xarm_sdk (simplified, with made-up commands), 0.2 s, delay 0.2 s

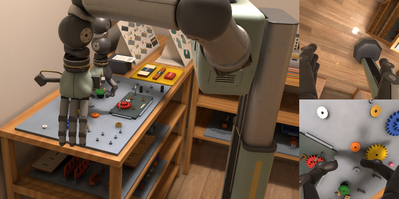R 471 -234 99, 1 0 -100, 95 30 1, 42, tips 0 -31 129, 23 103 129, 0 29 130, -23 102 129. L 448 392 326, 0 0 -100, 0 -100 0, 126, tips 0 76 145, 23 -74 147, 0 -74 147, -23 -74 147. Base. Camera 292 1231 806, -2 -90 -43, -100 -1 6
right.set_servo_cartesian([471.3, -234.0, 99.2, 179.4, 0.1, 107.3])
right.set_gripper_position(283)
right.move_thumb(0.0, -30.8, 128.7)
right.move_index(23.0, 102.5, 129.1)
right.move_middle(0.0, 28.8, 130.1)
right.move_ring(-23.0, 102.4, 129.0)
left.set_servo_cartesian([448.1, 392.2, 326.4, -179.9, 0.1, 0.0])
left.set_gripper_position(850)
left.move_thumb(0.0, 75.7, 144.9)
left.move_index(23.0, -74.0, 146.6)
left.move_middle(0.0, -74.0, 146.6)
left.move_ring(-23.0, -74.0, 146.6)
base.move(0.0, 0.0, 0.0)

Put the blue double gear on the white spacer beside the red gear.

right.set_servo_cartesian([551.2, -168.5, 77.8, 179.1, 0.1, 107.4])
right.set_gripper_position(285)
right.move_thumb(0.0, -31.1, 128.9)
right.move_index(23.0, 102.6, 129.0)
right.move_middle(0.0, 29.0, 130.0)
right.move_ring(-23.0, 102.5, 128.9)
left.set_servo_cartesian([447.5, 392.3, 326.5, -180.0, 0.2, 0.0])
base.move(-0.1, -0.1, 0.0)
